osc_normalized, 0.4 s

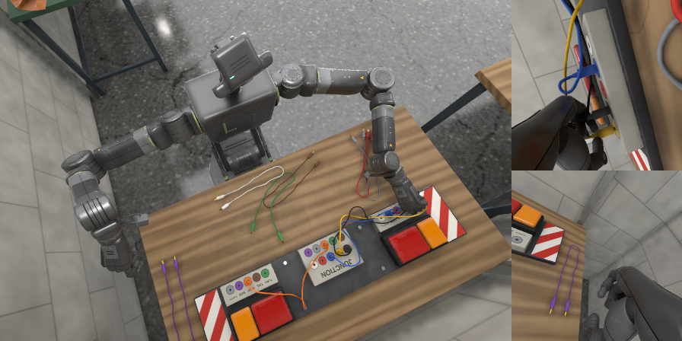R 422 -468 1042, 0 0 -100, 92 -38 0, 15, tips 17 26 107, 17 68 108, 6 43 74, -10 40 66, -22 39 59. L 646 484 901, 48 77 -42, -85 53 0, 1, tips 17 -34 106, 18 -57 108, 6 -43 73, -10 -40 65, -22 -39 59. Base. Camera 554 -107 1781, -30 9 -95, 40 91 -4

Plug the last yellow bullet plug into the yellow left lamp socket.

[-0.005, -0.002, 0.001, 0.000, 0.000, 0.000, 0.69, 0.000, 0.000, 0.000, 0.000, 0.000, 0.000, 0.000, 0.000, 0.000, 0.000, 0.000, 0.000, 0.000, 0.000, 0.000, -0.003, -0.001, -0.042, -0.051, -0.069, -0.001, 0.99, 0.014, -0.086, -0.070, 0.014, 0.065, -0.069, 0.001, 0.000, -0.016, 0.000, 0.005, -0.025, 0.001, 0.005, -0.009, 0.000, 0.000, 0.000]
